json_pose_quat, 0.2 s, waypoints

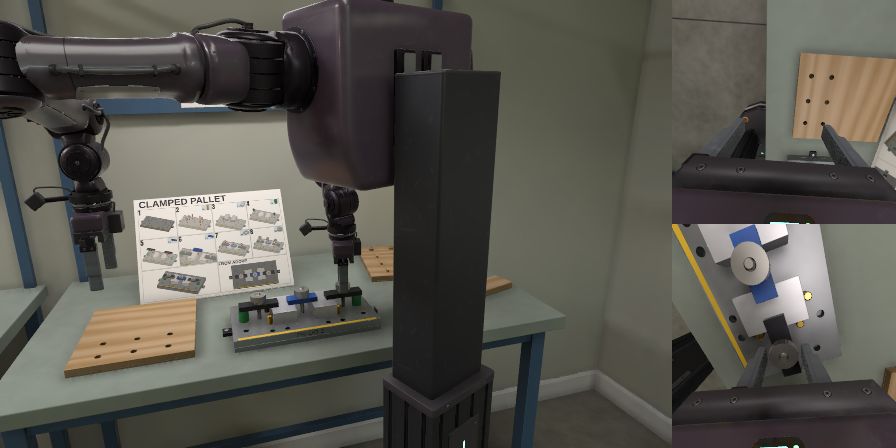R 265 -93 89, 0 0 -100, 82 -57 0, 44. L 347 410 227, 0 0 -100, 91 -40 0, 102. Base. Camera -537 547 525, 76 -59 -27, -62 -79 -2
{"right": {"position": [0.265, -0.093, 0.089], "rotation": [0.002, 0.887, 0.462, -0.001], "gripper": 0.044}, "left": {"position": [0.347, 0.410, 0.227], "rotation": [0.001, -0.838, -0.546, 0.000], "gripper": 0.102}, "base": [0.000, 0.000, 0.000]}

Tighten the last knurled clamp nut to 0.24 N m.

{"right": {"rotation": [0.002, 0.761, 0.649, -0.002]}, "left": {"position": [0.347, 0.410, 0.226], "rotation": [0.002, -0.838, -0.546, 0.000]}}
